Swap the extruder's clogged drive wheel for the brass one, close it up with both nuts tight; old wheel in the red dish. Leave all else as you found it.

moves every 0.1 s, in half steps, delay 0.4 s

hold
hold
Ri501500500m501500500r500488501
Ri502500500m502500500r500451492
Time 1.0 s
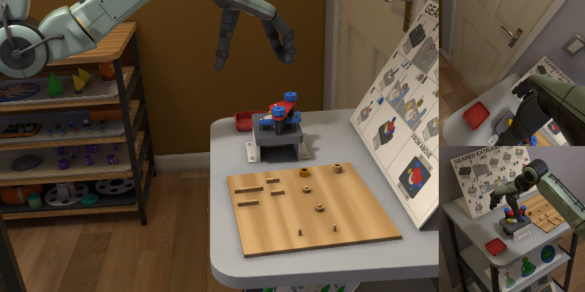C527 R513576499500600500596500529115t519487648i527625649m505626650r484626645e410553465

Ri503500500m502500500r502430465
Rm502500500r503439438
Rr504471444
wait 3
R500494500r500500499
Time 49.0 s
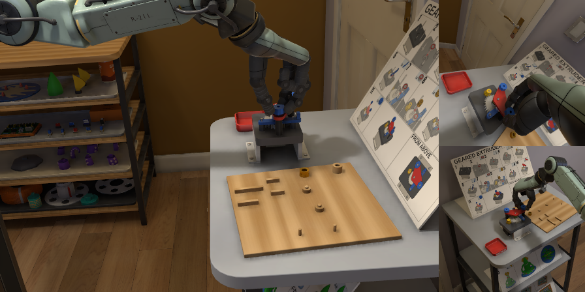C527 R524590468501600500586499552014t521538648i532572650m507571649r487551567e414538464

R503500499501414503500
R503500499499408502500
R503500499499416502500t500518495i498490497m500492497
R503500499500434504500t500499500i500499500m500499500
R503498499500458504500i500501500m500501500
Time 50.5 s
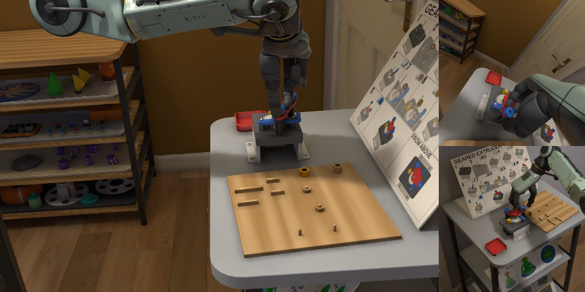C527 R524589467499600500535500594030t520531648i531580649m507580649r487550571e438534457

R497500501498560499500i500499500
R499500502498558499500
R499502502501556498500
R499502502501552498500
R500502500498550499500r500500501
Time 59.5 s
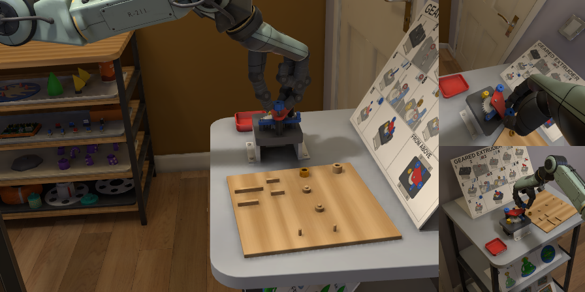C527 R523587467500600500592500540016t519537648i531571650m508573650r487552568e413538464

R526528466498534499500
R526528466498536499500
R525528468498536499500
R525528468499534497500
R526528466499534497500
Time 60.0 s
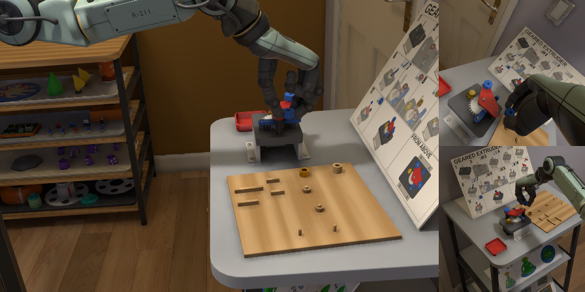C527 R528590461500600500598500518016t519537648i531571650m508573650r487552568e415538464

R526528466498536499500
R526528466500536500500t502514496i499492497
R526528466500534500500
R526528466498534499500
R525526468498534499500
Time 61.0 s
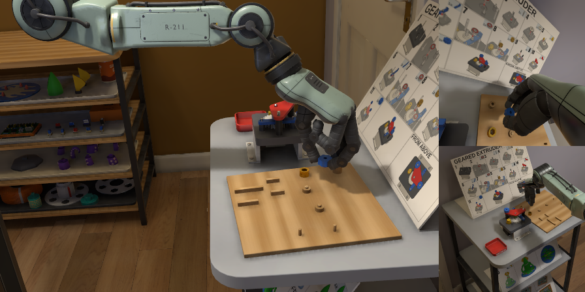C527 R542606442500600501588501453016t520537648i531571650m508573650r487552568e428536462

R499512502t500504499i499498499m500498499
R500504500t500499500i500501500m500501500
hold
Ri500501500m500501500
Rt500499500i500501500m500501500
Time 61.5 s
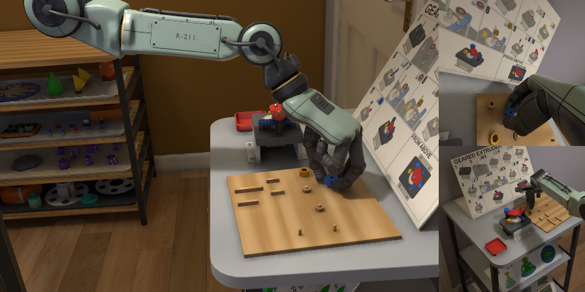C527 R544614440500600500584500446016t520536648i532571650m508573650r487552568e433535462

Rt500497500i500503500m500503500
Rt500493500i500510500m500508500r500498503
Rr500497507
Rt500497500i499506500r500497508
Rr500498507
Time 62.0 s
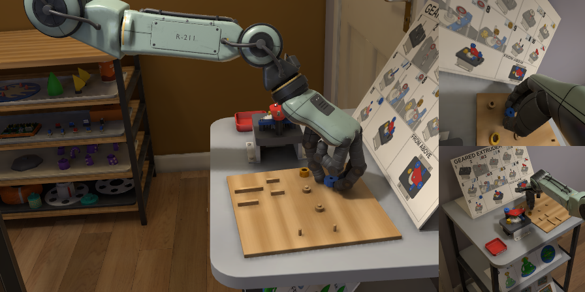C527 R544614440500600500584500446021t520534649i532573650m508575650r487552568e433535462

Rt500501500r500499505
Rr500500504
hold
hold
R500488500
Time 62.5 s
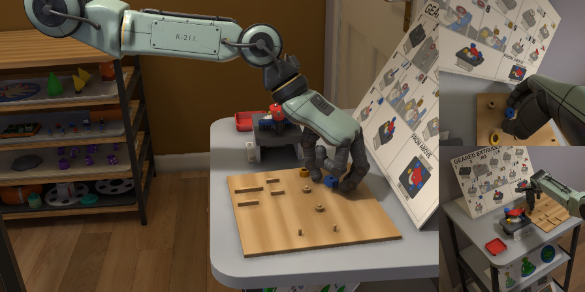C527 R544614440500600500584500446035t520529649i531583650m508583650r487548577e433535462

R499474502
R498464504500502500500
R496462509500506500500
R493464523500516500500
R489470541501524503500
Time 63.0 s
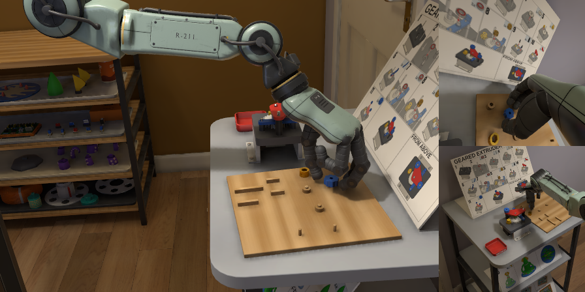C527 R544612440500600500584500446034t520529649i531582650m508583650r487548580e433535462

R488470552501530503500
R486468556500534500500
R485466557500536500500
R485466557499536502500
R488466556499534502500
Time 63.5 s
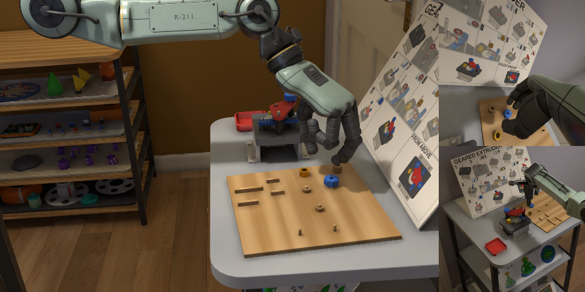C527 R542603447500600500576500435034t520529649i531582650m508583650r487548580e431536464

R487468558501534503500
R487468558501534503500
R485466557501534503500
R486466556501536503500
R486468556501536503500
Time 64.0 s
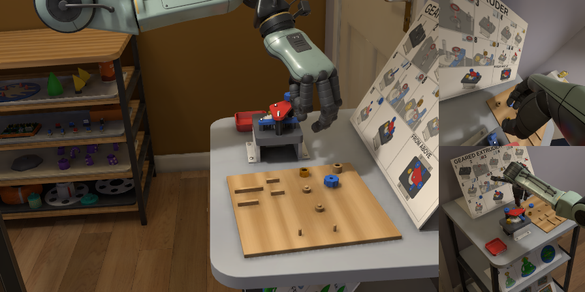C527 R538593462501600500550499413034t520529649i531582650m508583650r487548580e433535469

R486468556501534503500
R488470552502530501500
R492488540500524500500
R494508526499516502500
R497526512501508503500
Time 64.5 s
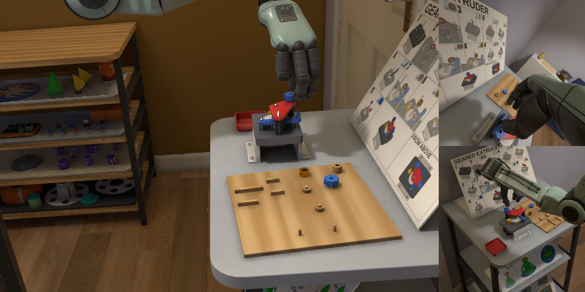C527 R534584478501600500518500402034t520529649i531582650m508583650r487548580e442532476

R498538504
R500536500
R500526500
R500514500
hold
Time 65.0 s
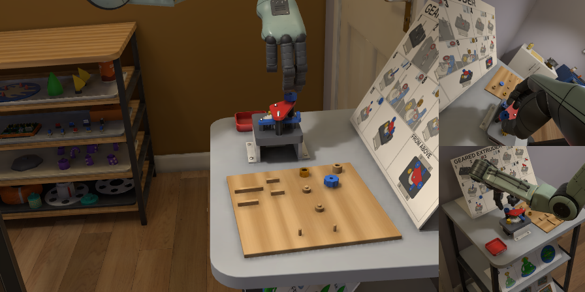C527 R531586486500600500502500400034t520529649i531582650m508583650r487548580e448529482

hold
Rt500501500i500498500m500498500
Rt500504500i500495500m500495500
hold
Rt500504500i500495500m500495500
Rt500504500i500495500m500495500
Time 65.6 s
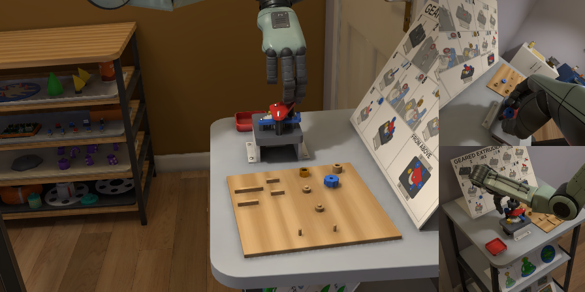C527 R532590486500600500502500400034t520529649i531582650m508583650r487548580e448529482

Ri500495500m500495500
Rt499504500i500495500m500495500
Rt499500500i500499500m500499500
Rt500509498i499496499m500496498r500500499
Rt502518494i498492497m499492496r500500496
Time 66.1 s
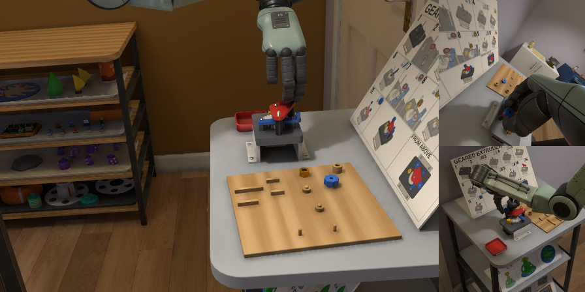C527 R532590486500600500502500400021t520535649i531575650m508575650r487548580e448529482

Rt503525491i498488495m499489494
Rm499489495r500500496
Ri498487495m500488495r500500497
Ri498487496r500500497
Rr500500497
Rt502523492r500501497
hold
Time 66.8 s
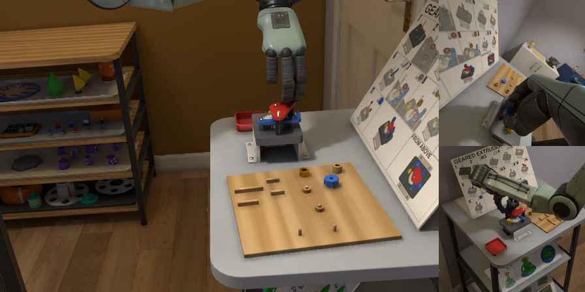C527 R532591486500600500502500400016t520538648i531573649m508573649r487549576e448529482

R502498501500480500500t503532487i497483494m498484493r500501497
R500500500500444500500t503535486i497482493r500501497
R500500500500420500500m499483492
R498498499501416498500r500501498
R498500499501418498500
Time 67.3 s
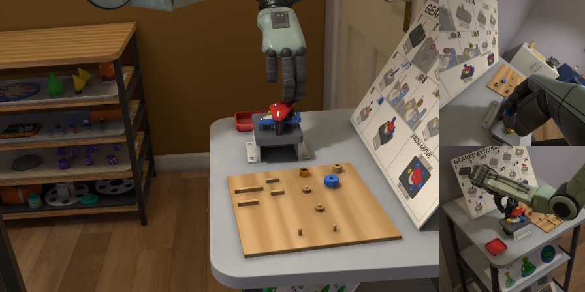C527 R531590486500600500502500400016t520537648i531572650m509573649r487549571e448529482

R500500500501424498500
R500500500501432498500
R498500499501434498500
R498500499501438498500
R500500500501444498500
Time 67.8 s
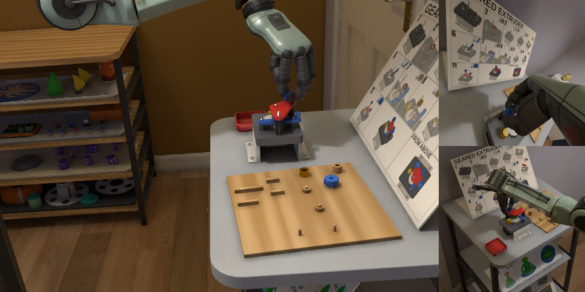C527 R531590486499600500565500424015t520538648i531572650m508572649r487551567e430536473

R500500500500448500500
R501500498500448500500
R501500498503448499500
R500500500503448499500
R500500500500448500500
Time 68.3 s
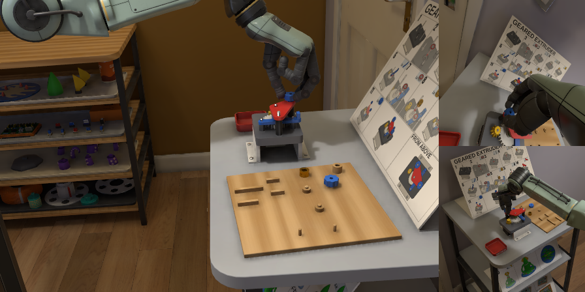C527 R531590486500600500597500476015t520538648i531571649m508572649r487551567e418538467

R501500498500448500500
R501500498500446500500
R500500500500444500500
R501500498500444500500
R501500498501440503500
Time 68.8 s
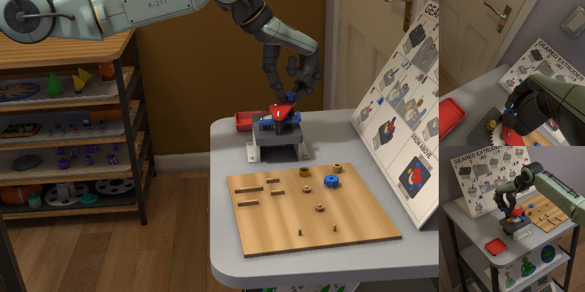C527 R531590486500600500597500526015t520538648i531572650m508572649r487551567e418538465

R501500498501434503500
R501500498500430500500
R501500498499424502500
R501500498499418502500
R503500499499412502500
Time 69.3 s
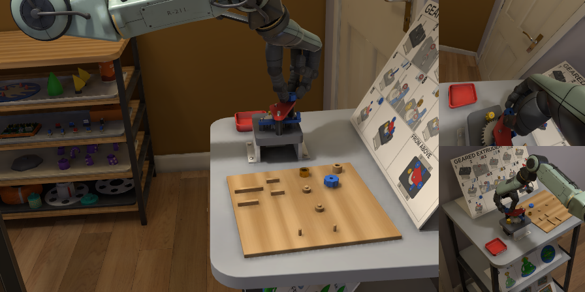C527 R531590485500600500569500572015t520538648i531572650m508572649r487551567e428536464

R503500499499410502500
R503500499499412502500t502525491i497488496m499489495r500501500
R502500501498428504500t500508498i499496499m500497499r500501500
R500500500498448504500t500499500i500499500m500501500r500499500
R500500500499472502500i500500499r500499500
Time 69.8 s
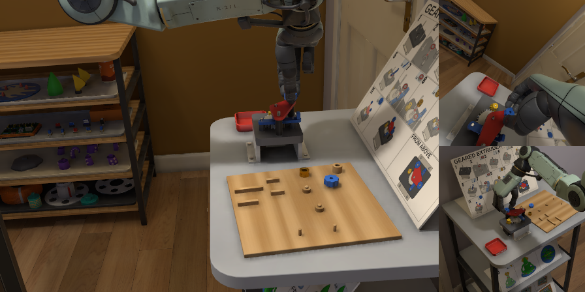C527 R532590485501600500500500600015t520538648i531572650m508572649r487551567e450530461

R500500500497500501500t499499500m500501500
R498500499497542501500i500500499
R498500499499574502500t499497500i500502500m500503500
R499500497500586500500t500493500i500507500m500508500r500499504
R498502499500590500500t500493500i499510500m500509500r500499506
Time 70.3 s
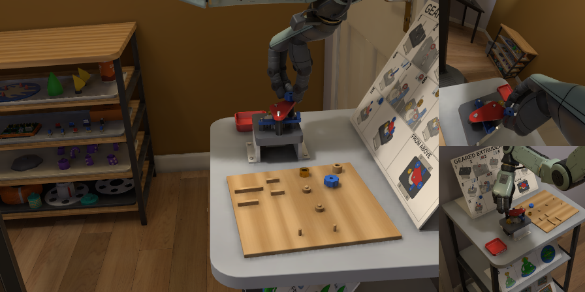C527 R532590485501600501445499584019t521536648i532574650m508574650r487551567e468520463

R497502501500588500500t500496500i499507500m500506500r500499506
R497502501500584500500i499502500m500502500r500499507
R497502501501580498500t500501500r500499506
R497500501499574497500r500499505
R498500499498566499500
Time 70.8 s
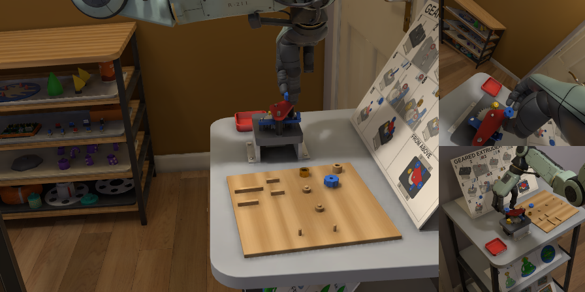C527 R532590485500600500507500600032t520530649i531581650m508581650r487550571e450530461

R498502499498562499500
R499502502498560499500r500500501
R499502502499556497500
R500500500499552497500
R498502499500552500500
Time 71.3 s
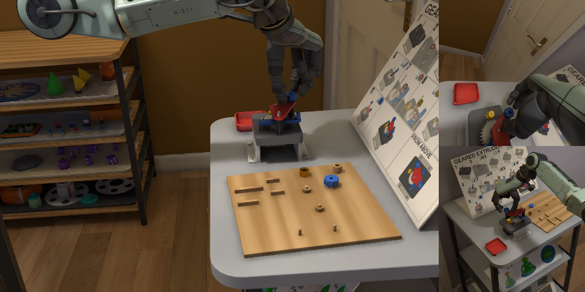C527 R532590485499600500572500569034t520530649i530583650m508583650r487548579e428536464

R499502502500552500500
R499502502498552499500
R500500500498552499500
R500500500498550499500
R500500500497550501500
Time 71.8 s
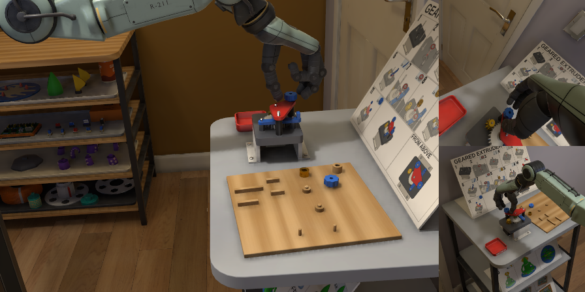C527 R532590485500600501596500527034t520530649i530583650m508583650r487548580e418538465

R501500503499554502500
R501500503500560500500
R500500500500560500500
R502500501499564502500
R502500501499572502500
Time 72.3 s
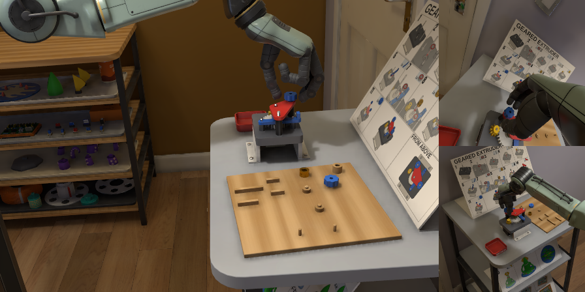C527 R531590485500600500596500473034t520530649i530583650m508583650r487548580e418538467

R501500503499576502500i500501500
R499502502499580502500t500504500i500497500m500496500
R500500500500582504500m500495500
R500498500500574504500t500504500m500495500
R500498500499542502500t499504500i500497500m500495500
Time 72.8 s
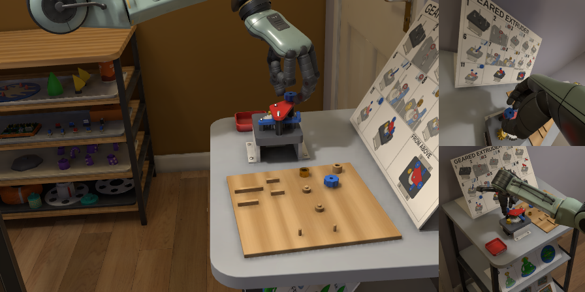C527 R532590485501600501562500422034t520530649i530583650m508583650r487548580e429536473

R500500500i500497500m500495500
R498500499501500503500t500503500i500497500m500495500
Rt500499500i500496500m500495500
R500500500499488502500m500501500
R502502501500456500500i500496501
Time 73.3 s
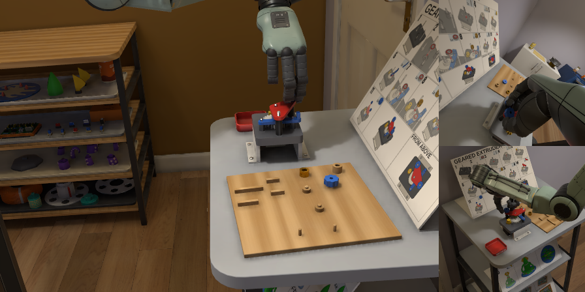C527 R532590486501600500504500400026t520534649i530580649m508578650r487548580e447529481

R499502502502426501500i500496500
R496500500500416500500i500495500
R496498498501416498500t500506499i500497499m500496499r500500499
R500500500501422498500t502520494i499490496m499490496r500501497
R500500500501430498500t503533488i497484493m499484493r500500496
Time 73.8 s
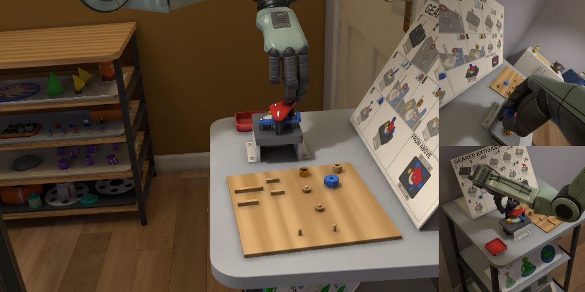C527 R532591486500600500517500402021t520534649i530574650m508575650r487548580e444531480

R500500500501432498500t504536485i497481492m499484492
R500498500501436498500r500500497
R500498500501442498500m500485493r500500497
R501498498501446498500i496482493r500500497
R501498498501448498500r500500497
